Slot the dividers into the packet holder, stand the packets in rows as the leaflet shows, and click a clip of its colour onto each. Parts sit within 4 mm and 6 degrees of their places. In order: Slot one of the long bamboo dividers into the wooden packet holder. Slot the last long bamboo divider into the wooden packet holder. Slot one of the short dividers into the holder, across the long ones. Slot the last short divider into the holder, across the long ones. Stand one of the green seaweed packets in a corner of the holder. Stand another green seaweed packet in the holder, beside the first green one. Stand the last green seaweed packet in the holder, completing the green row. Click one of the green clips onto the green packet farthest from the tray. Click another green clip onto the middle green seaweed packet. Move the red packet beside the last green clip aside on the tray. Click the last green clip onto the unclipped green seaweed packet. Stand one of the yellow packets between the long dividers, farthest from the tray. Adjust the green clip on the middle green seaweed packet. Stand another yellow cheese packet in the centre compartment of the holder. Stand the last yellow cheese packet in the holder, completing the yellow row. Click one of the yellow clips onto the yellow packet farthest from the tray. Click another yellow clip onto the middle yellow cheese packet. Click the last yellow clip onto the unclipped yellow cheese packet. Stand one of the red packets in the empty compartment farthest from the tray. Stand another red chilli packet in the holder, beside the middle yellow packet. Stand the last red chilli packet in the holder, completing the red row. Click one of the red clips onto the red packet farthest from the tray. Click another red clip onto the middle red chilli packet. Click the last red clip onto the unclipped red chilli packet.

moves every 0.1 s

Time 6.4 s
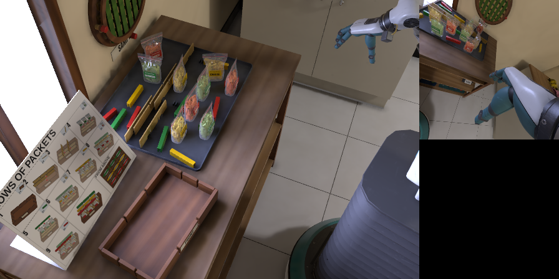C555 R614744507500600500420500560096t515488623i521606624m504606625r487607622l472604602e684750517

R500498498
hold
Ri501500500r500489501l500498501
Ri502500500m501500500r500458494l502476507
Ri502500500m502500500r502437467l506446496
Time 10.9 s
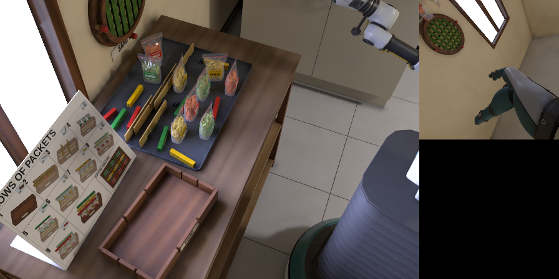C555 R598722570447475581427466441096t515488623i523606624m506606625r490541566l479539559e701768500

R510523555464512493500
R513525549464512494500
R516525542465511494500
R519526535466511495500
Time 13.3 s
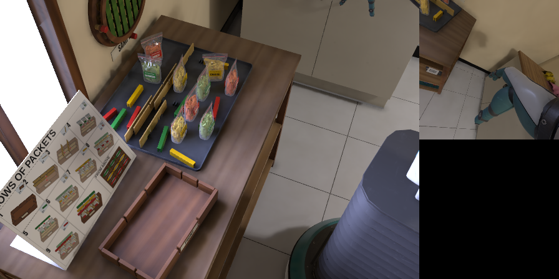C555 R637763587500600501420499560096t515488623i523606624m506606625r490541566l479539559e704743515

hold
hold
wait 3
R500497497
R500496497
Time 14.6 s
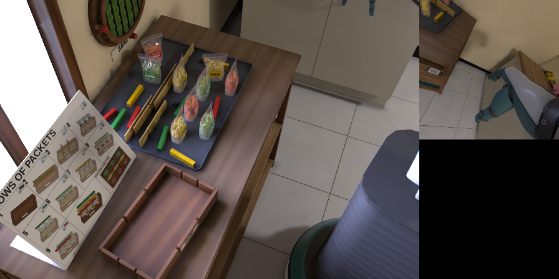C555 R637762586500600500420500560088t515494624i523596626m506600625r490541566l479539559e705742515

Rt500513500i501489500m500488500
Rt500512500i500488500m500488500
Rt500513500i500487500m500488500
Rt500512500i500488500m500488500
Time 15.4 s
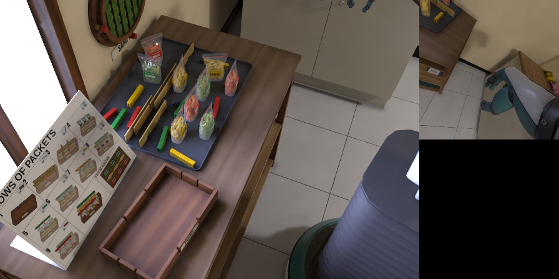C555 R637762586500600500420500560033t515522624i524570625m506571625r490541566l479539559e704742515

Rt500499500i500499500m500499500 B500500501
Rt500504499i500497499m500495499r500500499 B502499507
Rt500501500i500499500m500499500 B506496517
Rt500506499i500497500m500498499l500500499 B511494529
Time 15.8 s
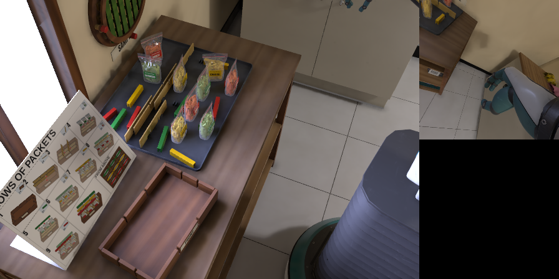C555 R633761586500600500418500558027t515525624i524568625m506567625r490541566l479539559e702742517

Rt500500501i500501500m500501500l501500500 B515492540
Ri500501500 B519490550
Rt500498500r500500501l500500501 B523488560
B526487568
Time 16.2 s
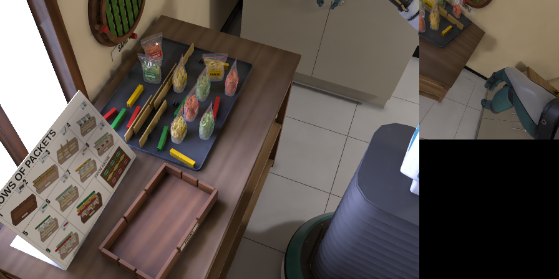C555 R609762589500600500412500548028t515525625i524568625m506568625r490541566l479539559e682742530

B528486574
B529485578
B531485582
B532485584
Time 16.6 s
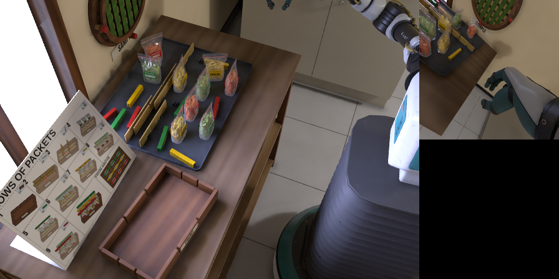C555 R557762585500600500403500526028t515525624i524568625m506568625r490540566l478539560e646742544

B532485583
B530485580
B528486576
B526487569
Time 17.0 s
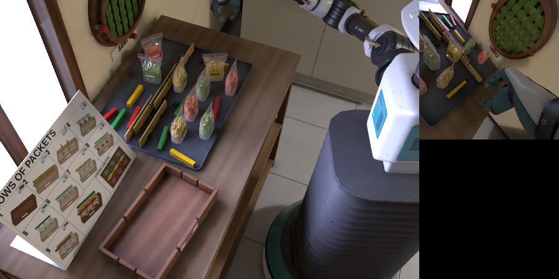C555 R510762570500600500400500503028t515525624i524568625m506568625r490540566l478539560e606743551

B523488561
R502497499 B520489553
B516491544
B512493533
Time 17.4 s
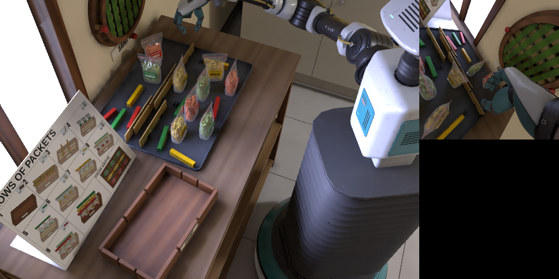C555 R481762554500600500401500487028t515525624i524568625m506568625r490540566l478539560e579742550

B507496520
B503498509
hold
hold
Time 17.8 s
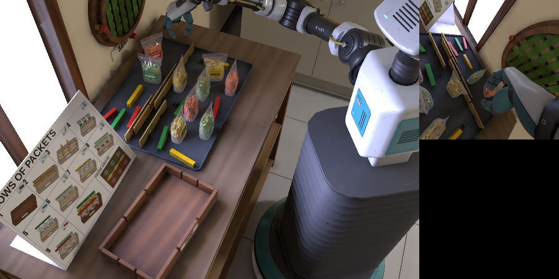C555 R475762549500600500401500483028t515525624i524568625m506568625r490540566l478539560e573742549

hold
hold
hold
hold
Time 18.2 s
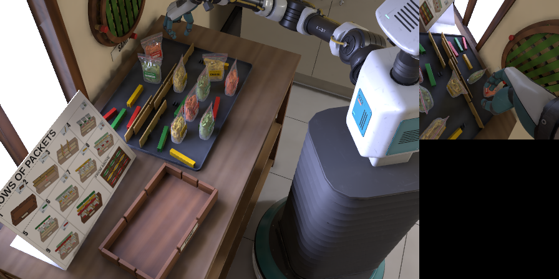C555 R475762549500600500401500483028t515525624i524568625m506568625r490540566l478539560e573742549

hold
R502505502500504500500
R502513505500508499500
R503522509500513498500
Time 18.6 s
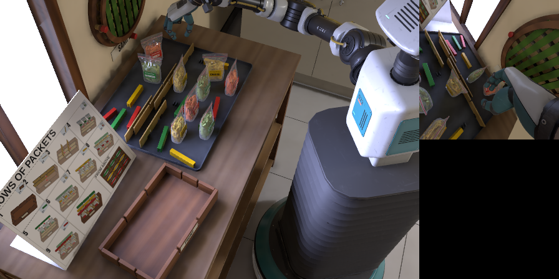C555 R475764550500600500401500488028t515525624i524568625m506568625r490540566l478539560e574743549

R503527511500516498500
R504531512500517498500
R504533512500518498500
R503533511500516498500
